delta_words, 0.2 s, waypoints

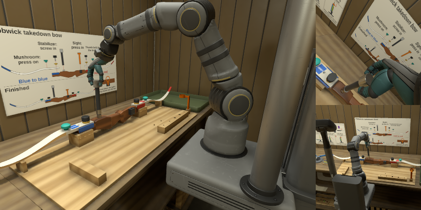R -254 142 753, 1 100 -1, -84 2 54, 33, tips 12 16 104, 20 62 105, 5 62 105. Base. Camera 388, 1 29 96, 100 -3 0

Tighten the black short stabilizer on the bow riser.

R left 1 up 4 ccw 36 tipleft 1 close 1t500500500i500500500m500500500 B500500500
